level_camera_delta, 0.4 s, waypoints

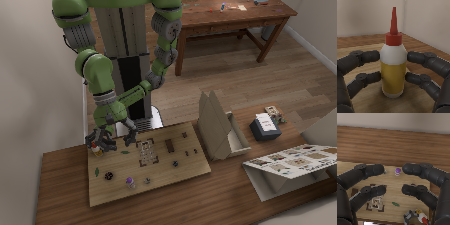R -123 534 234, 23 80 -55, -92 0 -39, 24, tips 18 -20 130, 18 20 130, -18 19 131, -18 -20 131. L -304 824 335, -13 5 -99, -99 1 13, 34, tips 18 24 131, 18 -26 131, -18 -26 131, -18 26 131. Base. Camera 899, 5 82 57, 100 -6 0

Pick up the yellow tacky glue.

R500500500500500500501t500500500i500500500m500500500r500500500 L500500500500500500483t500488497i500508497m500509496r500492497 B500500500
